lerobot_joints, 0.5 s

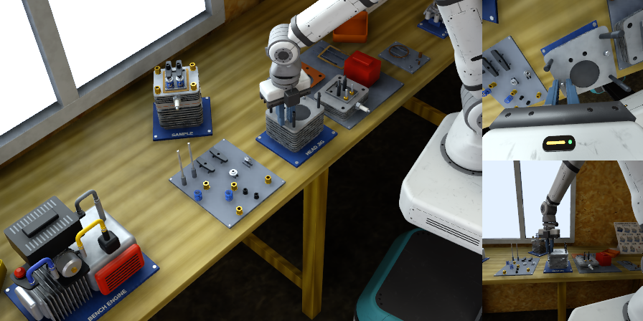R joints -27 18 114 0 47 59, 469 209 102, 0 0 -100, -53 -85 0, 14. Torso joints 464. Base. Camera -150 1203 1247, 41 -53 -74, -83 -56 -6
{"j1.pos": -26.9, "j2.pos": 18.1, "j3.pos": 114.3, "j4.pos": 0.2, "j5.pos": 47.5, "j6.pos": 58.5, "grip.pos": 12, "t1.pos": 464.0, "forward.pos": 0.0, "left.pos": 0.0, "turn_left.pos": 0.0}

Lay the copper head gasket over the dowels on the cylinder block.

{"j1.pos": -26.9, "j2.pos": 15.5, "j3.pos": 112.2, "j4.pos": 0.2, "j5.pos": 52.1, "j6.pos": 58.5, "grip.pos": 49, "t1.pos": 464.1, "forward.pos": -0.2, "left.pos": 0.0, "turn_left.pos": 0.0}
